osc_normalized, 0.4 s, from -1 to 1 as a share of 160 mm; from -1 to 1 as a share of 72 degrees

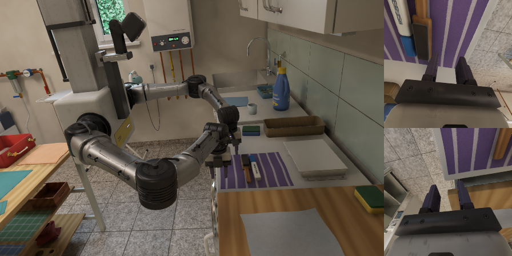R 492 -173 927, -1 0 -100, 100 -2 -1, 38. L 549 -2 920, 1 0 -100, -100 2 -1, 38. Base. Camera 506 -961 1499, -11 90 -42, 99 6 -12

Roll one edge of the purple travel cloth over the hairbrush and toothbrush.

[0.012, 0.017, -0.169, 0.000, -0.005, 0.000, 0.19, -0.269, 0.364, -0.084, 0.000, 0.000, 0.000, 0.19, 0.000, 0.000, 0.000]
